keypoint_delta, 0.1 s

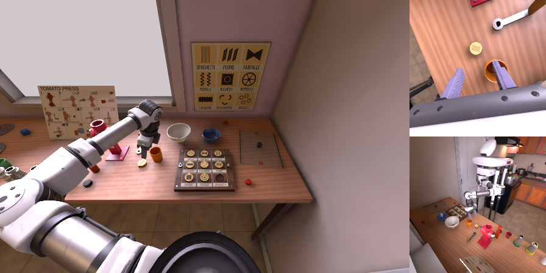R -262 498 442, -32 95 2, 8 1 100, 57. Base. Head 0 43. Camera 609, 0 68 73, 100 0 0

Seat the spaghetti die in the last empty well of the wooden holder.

R456525510530504484492504483 E499499
